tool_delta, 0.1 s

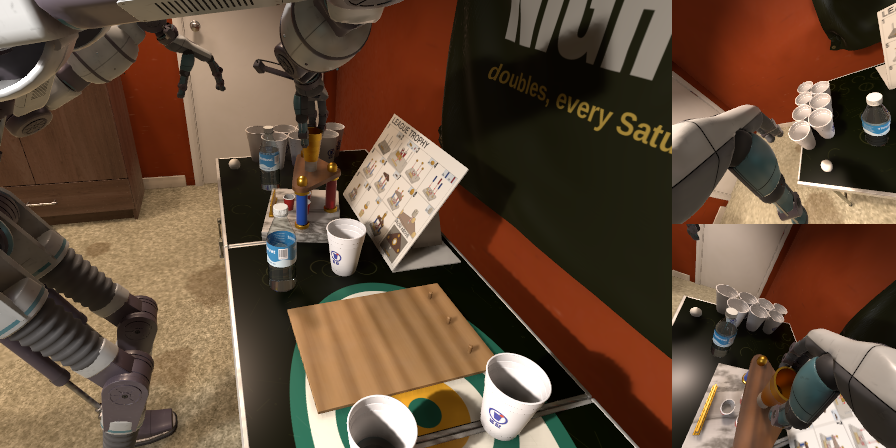R -50 368 1054, 2 100 0, 31 -1 95, 61, tips 21 17 153, 33 99 155, 10 99 154. L -417 339 1364, 1 100 3, -69 3 -72, 119, tips 21 14 152, 30 -130 154, 6 -130 154. Base. Camera 624, 2 52 86, 100 -5 0

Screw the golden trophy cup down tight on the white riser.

R499500499499502479501t500500500i500500500m500500500 L499500500 B500500500
